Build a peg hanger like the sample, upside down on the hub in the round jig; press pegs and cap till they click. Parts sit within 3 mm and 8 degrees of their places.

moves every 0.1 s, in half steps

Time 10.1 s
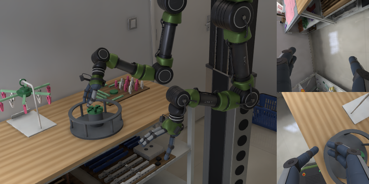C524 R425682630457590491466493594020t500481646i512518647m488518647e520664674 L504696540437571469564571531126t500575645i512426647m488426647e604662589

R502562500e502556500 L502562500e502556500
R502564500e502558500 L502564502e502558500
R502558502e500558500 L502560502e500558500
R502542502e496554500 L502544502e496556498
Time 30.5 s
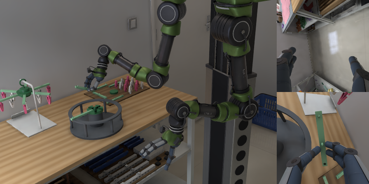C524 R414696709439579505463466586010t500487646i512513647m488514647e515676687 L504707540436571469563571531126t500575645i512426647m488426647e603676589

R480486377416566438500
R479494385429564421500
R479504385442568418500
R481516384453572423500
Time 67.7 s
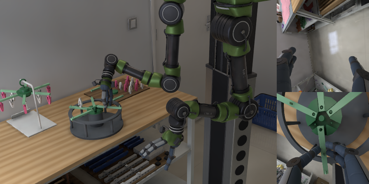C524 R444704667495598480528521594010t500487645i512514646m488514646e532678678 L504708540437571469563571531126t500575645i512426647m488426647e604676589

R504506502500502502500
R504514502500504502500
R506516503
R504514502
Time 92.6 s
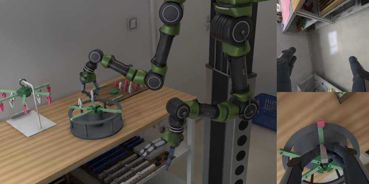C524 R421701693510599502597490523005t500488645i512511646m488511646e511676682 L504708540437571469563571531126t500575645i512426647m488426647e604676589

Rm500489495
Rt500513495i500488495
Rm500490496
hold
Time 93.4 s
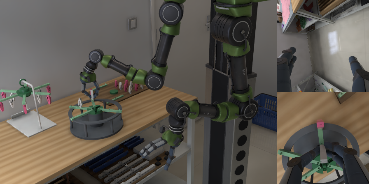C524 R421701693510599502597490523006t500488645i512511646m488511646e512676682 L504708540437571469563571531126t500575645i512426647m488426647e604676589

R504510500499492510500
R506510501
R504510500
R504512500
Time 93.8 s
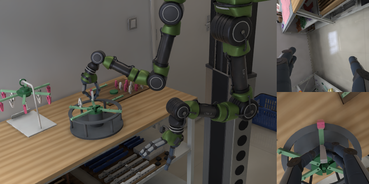C524 R422702693506600502596494526006t500488645i512511646m488511646e515676682 L504707540436571469563571531126t500575645i512426647m488426647e604676589

R502510500
hold
hold
hold
R502506500
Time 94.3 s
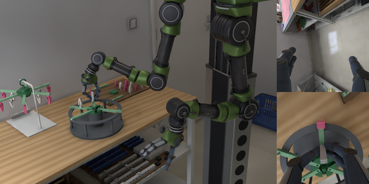C524 R422704693506600502596494526006t500488645i512511646m488511646e515676682 L504708540436571469563571531126t500575645i512426647m488426647e604676589

R502512500
R502518500
R502522500t500513494m500490496
R504524500500500500500
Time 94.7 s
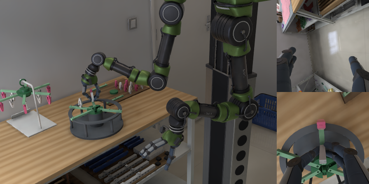C524 R421704693505600502596494526005t500488645i512511646m488511645e515676682 L504708540436571469563571531126t500575645i512426647m488426647e604676589

R502522500t500514494i500488495m500489496
R502512500t500515493i500486494m500488495
R502502500t500515493m500487495
R502496500i500485494
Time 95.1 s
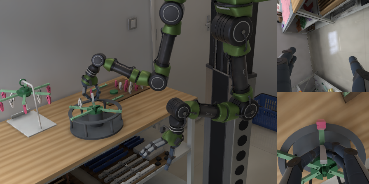C524 R421706693505600503596495526005t500489644i512511645m488511645e516677681 L504708540436571469563571531126t500575645i512426647m488426647e604676589

R502492500t500516493
hold
hold
hold
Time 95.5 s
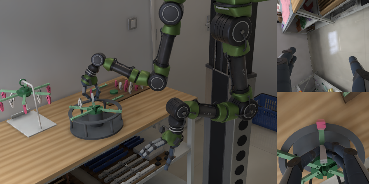C524 R421705693505600502596494526005t500489645i512511646m488511646e516677681 L503708540437571469564571531126t500575645i512426647m488426647e604676589

hold
Rt500513495i500488495m500490496
Rt500510496i500490496m500492497
Rt500507497i500493497m500494498
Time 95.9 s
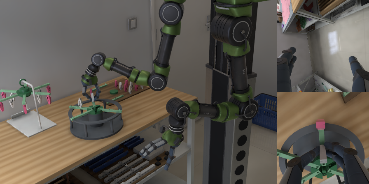C524 R421705693505600502596494526006t500488645i512511646m488511646e516677681 L504707540437571469563571531126t500575645i512426647m488426647e604676589

R502500500t500503499i500498499m500498499
R502502500t500500499i500501500m500501500
Rt500499500i500502500m500502500
R502498500t500497500i500503500m500503500
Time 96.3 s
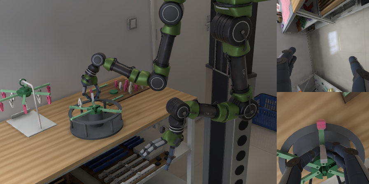C524 R421705693505600502596494526009t500487645i512513646m488512646e516677681 L504708540437571469563571531126t500575645i512426647m488426647e604676589

R502478500t500497500i500503500m500503500
R502452500
R502424500t500498500i500502500m500502500
R506406505500502500500t500498500m500502500
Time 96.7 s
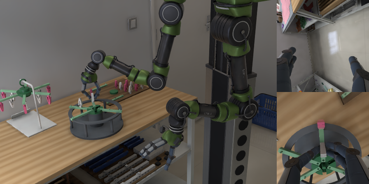C524 R421700693505600502596494526015t500484645i512516646m488515646e514676682 L504708540437571469563571531126t500575645i512426647m488426647e604676589

R517412534500510500500i500501500
R531430571500522500500
R548456609500532500500t500499500
R559476634498538500500i500501500
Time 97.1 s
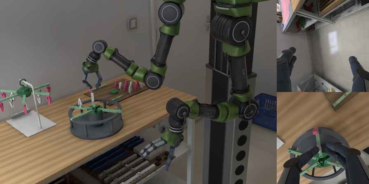C524 R425688702505600502598495518018t500482645i512517646m488517646e511675684 L504708540437571469564571531126t500575645i512426647m488426647e604676589

R564498647498542500500
R566516651498544498500
R566530651500544498500
R566536651500544498500
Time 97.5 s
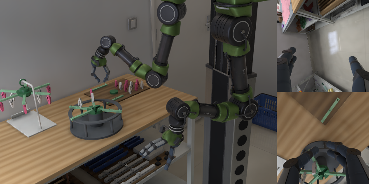C524 R434689725505600499600494495019t500482645i512517646m488517646e514676689 L504707540436571469563571531126t500575645i512426647m488426647e604676589

R566540649500544498500
R566540651500544498500
R566542651500544498500
R566544651500544498500
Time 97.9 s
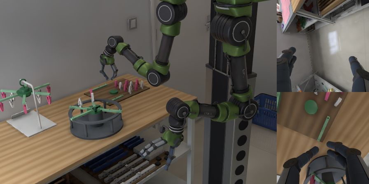C524 R444696748506600496595493471019t500481645i512517646m488517646e516675694 L504708540436571469563571531126t500575645i512426647m488426647e603676589

R566546649500544498500
R564546649500542496500
R564546647500542496500
R564548647502542496500
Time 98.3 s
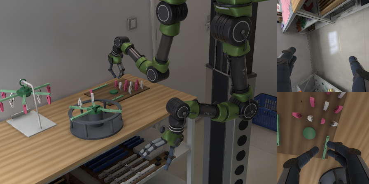C524 R454703772507600494586491450019t500481645i512517646m488517646e516673702 L504707540436571469563571531126t500575645i512426647m488426647e604676589

R562552645502542496500
R559554636502540496500
R549554613502532498500
R538552584502524498500
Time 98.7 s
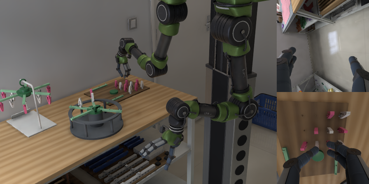C524 R462710791507599492574489434019t500481645i512518646m488517646e515670713 L504707540436571469563571531126t500575645i512426647m488426647e604676589

R523538548
R512522523
hold
R502502502502502500500
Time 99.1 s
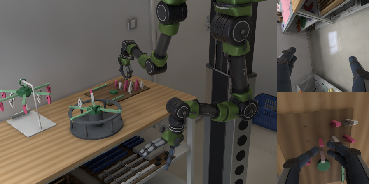C524 R466717800507599492569489428019t500481645i512518646m488517646e514668716 L504707540436571469563571531126t500575645i512426647m488426647e604676589

hold
hold
R500520498
R498542498
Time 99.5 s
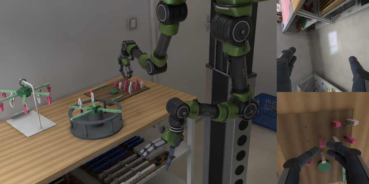C524 R466717800507599493568490428019t500481645i512518646m488517646e514668716 L504707540437571469563571531126t500575645i512426647m488426647e604676589

R498562498
R500566498
R502558498
R502544498
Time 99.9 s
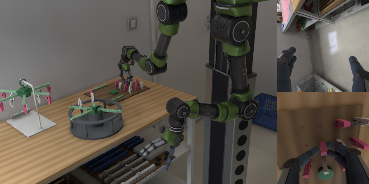C524 R465727800507599492568489428019t500481645i512518646m488517646e514668715 L504707540437571469563571531126t500575645i512426647m488426647e604676589

R502526498
hold
hold
hold
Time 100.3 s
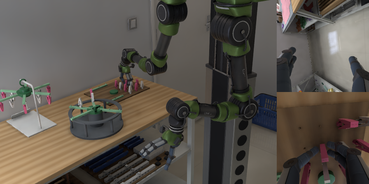C524 R465731800507599493568490428019t500481645i512518646m488517646e514668715 L504707540436571469563571531126t500575645i512426647m488426647e603676589

hold
R502498500t500504500i500496500m500496500
hold
Rt500504500
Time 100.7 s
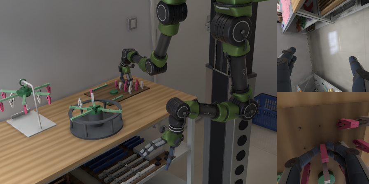C524 R465731800507599493568490428012t500485645i512515646m488514646e514668715 L504707540437571469563571531126t500575645i512426647m488426647e604676589

R504498500t500504500i500496500m500496500
Rt500504500i500496500m500496500
Rt500501500i500496500
Rt500507497i500495498m500495498
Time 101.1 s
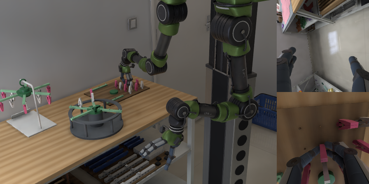C524 R466731800507599493568490428008t500486646i512512647m488512647e515668715 L504707540436571469563571531126t500575645i512426647m488426647e604676589

R502496500t500515493i500490495m500490495
R502478500t500518491i500488494m500488494
R500456498t500516492
R498428496500498500500i500487495m500487495
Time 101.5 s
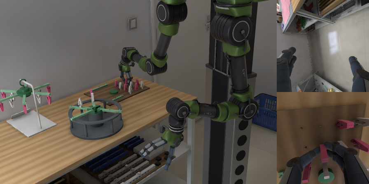C524 R466727800507599493568490428005t500489644i512511646m488511646e515668715 L504707540437571469563571531126t500575645i512426647m488426647e604676589

R493410485500494500500t500517492i500486494m500486494
R479400464500482502500m500485494
R464400436500468504500
R445412408500454504500
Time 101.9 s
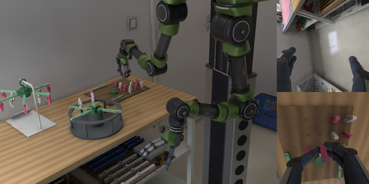C524 R463714796507600494574491433005t500489644i512511646m488511646e514669713 L504707540436571469563571531126t500575645i512426647m488426647e604676589

R431426387500442504500
R424438374500436504500
R420444368500432504500
R419448364500432504500
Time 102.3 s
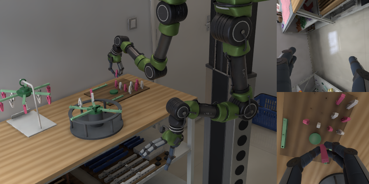C524 R450702775506600497593493464005t500489644i512511646m488511646e513671707 L504707540437571469563571531126t500575645i512426647m488426647e604676589

R417450363500430504500
R417452361500430502500
R417452363500430502500
R417454363500430502500
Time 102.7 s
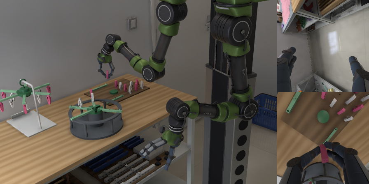C524 R437695754506600500600494500005t500489644i512511646m488511646e510672701 L504707540437571469563571531126t500575645i512426647m488426647e604676589

R417454363500430502500
R417454363500430502500
R417454361500430500500
R417454361500430500500
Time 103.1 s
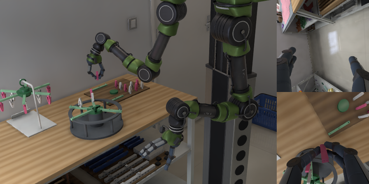C524 R423688733505600503593494537005t500489644i512511646m488511646e503671698 L504708540437571469564571531126t500575645i512426647m488426647e604676589

R417458361500430500500t500516493
R417472361500430500500
R417490361500430498500
R419516364502432498500
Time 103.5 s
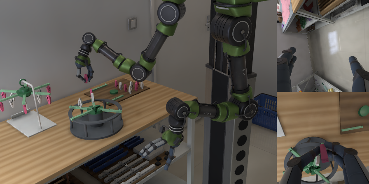C524 R410684712505600506572492569005t500489644i512511646m488511646e493667695 L504708540437571469564571531126t500575645i512426647m488426647e604676589

R421538366502432498500
R424554370502434498500
R426560376502436498500
R436564391500446498500
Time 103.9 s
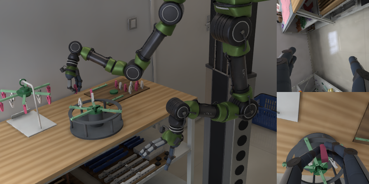C524 R397693692504599509543490590005t500489644i512511646m488511646e484663688 L504708540437571469564571531126t500575645i512426647m488426647e604676589

R448562411500456498500
R469548443500472498500
R485532468500484500500t500515493i500487495m500486494
hold
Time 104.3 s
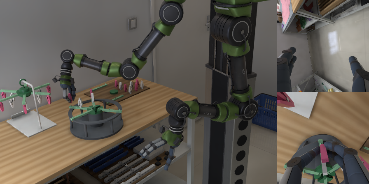C524 R391700683504599510528489595005t500489644i512511646m488511646e479660684 L504708540437571469564571531126t500575645i512426647m488426647e604676589

hold
hold
R502500500
hold
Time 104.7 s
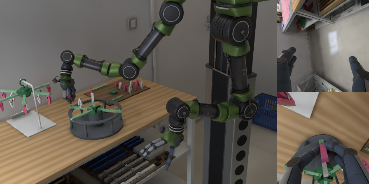C524 R391701682503599510527489596005t500489644i512511646m488511646e479660684 L504707540437571469563571531126t500575645i512426647m488426647e604676589

hold
R504502500500500504500
R506506499501500506500
R506508499
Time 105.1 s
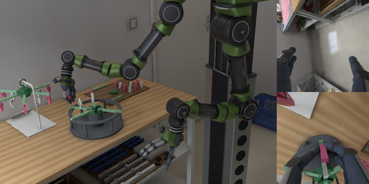C524 R392702682502599510527490596005t500489644i512511646m488511646e480661684 L504708540437571469563571531126t500575645i512426647m488426647e604676589

R504508498
R502508498
R502510500
hold
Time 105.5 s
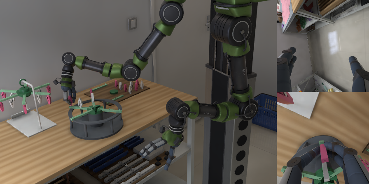C524 R392703682501599511527490596005t500489644i512511646m488511646e481661684 L504708540437571469563571531126t500575645i512426647m488426647e604676589

hold
hold
R502506500
R502512500
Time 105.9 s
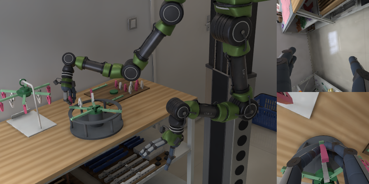C524 R392704682501599511528490596005t500489644i512511646m488511646e481661684 L504708540436571469563571531126t500575645i512426647m488426647e604676589

R502518500
R504520500
R504522500
R504522500
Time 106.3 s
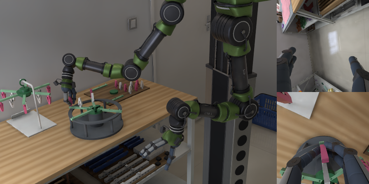C524 R392705682500599511528490596005t500489644i512511646m488511646e481661684 L504707540436571469563571531126t500575645i512426647m488426647e604676589

R504514500t500514494i500486494
R502500500
R504496500
R502492500
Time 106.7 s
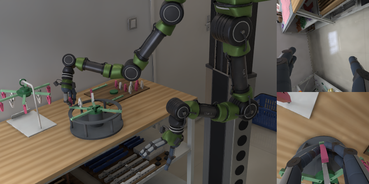C524 R392706682501599511528490596005t500489644i512511646m488511646e481662684 L504708540436571469563571531126t500575645i512426647m488426647e604676589

R502492500
hold
hold
hold
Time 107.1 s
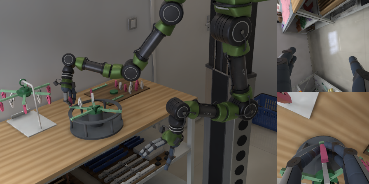C524 R392705682501599511527490596005t500489644i512511646m488511646e481662684 L504708540437571469564571531126t500575645i512426647m488426647e604676589

hold
hold
R502500500t500511496i500490496m500489496
R504502500t500504499i500497499m500496499
Rt500499500i500501500m500501500
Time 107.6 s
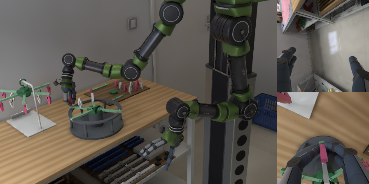C524 R391705682501599511528490596006t500488645i512511646m488511646e481661684 L504708540437571469564571531126t500575645i512426647m488426647e604676589

R504498498t500498500i500502500m500502500
R502478498t500497500i500503500m500503500
R502454498i500503500m500503500
R502426500
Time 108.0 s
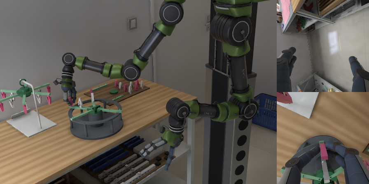C524 R392703682501599511528490596012t500485645i512515646m488514646e481661684 L504707540437571469563571531126t500575645i512426647m488426647e604676589

R506408505500502502500t500498500i500502500m500502500
R522412526498516502500t500498500i500502500m500502500
R543428554498530502500t500498500
R568452585496548502500t500498500
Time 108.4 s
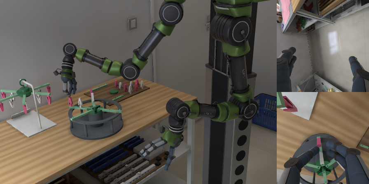C524 R394690685500600510534491594017t500483645i512517646m488517646e481661685 L504708540437571469564571531126t500575645i512426647m488426647e604676589

R586468609496560502500m500501500
R597482622496568504500
R600488628496570504500
R600492628496572502500
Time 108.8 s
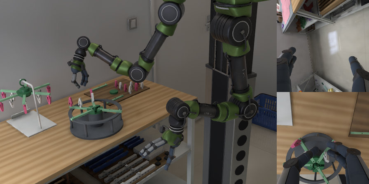C524 R407686703501600507563494577019t500481645i512517646m488517646e492667691 L504707540436571469563571531126t500575645i512426647m488426647e604676589

R600498628496572502500
R600510628496572500500
R600524626498572500500
R598534626498570500500
